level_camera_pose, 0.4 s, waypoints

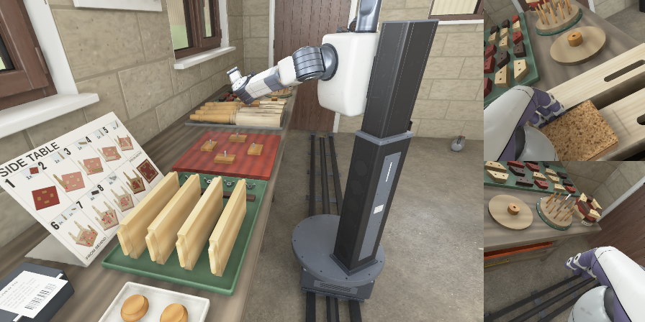R 546 221 1602, 0 100 0, -41 0 91, 96, tips 15 -12 123, 21 106 124, 4 106 125, -13 107 122, -28 104 102. L 40 440 1576, 26 96 -6, -23 0 -97, 56, tips 16 -10 124, 21 -81 125, 5 -80 125, -12 -79 122, -28 -77 109. Base. Camera 1284, -2 47 88, 100 3 0
R637555651500600500459500591096t500500500i500500500m500500500r500500500l500500500 L510610644526596494477500403056t500500500i500500500m500500500r500500500l500500500 B500500500

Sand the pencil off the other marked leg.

R636555651500600500459500591096 L510611644526596494477500403041t500456488i499523496m500512498r500507499l500501500
